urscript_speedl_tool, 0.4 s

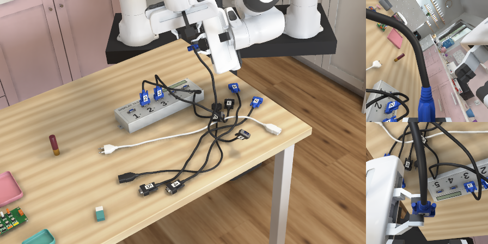R -33 733 1339, 14 97 19, -97 17 -17, 42. L -7 794 1353, -95 7 -30, -23 -82 53, 15. Camera 1852, -4 63 78, 100 6 0

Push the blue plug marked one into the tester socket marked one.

speedl(in_tool([-0.011, -0.009, 0.028, 0.02, -0.05, 0.07]), a=5) # right
rq_move(120) # right
speedl(in_tool([0.000, 0.000, 0.000, 0.00, 0.00, 0.00]), a=5) # left
rq_move(255) # left
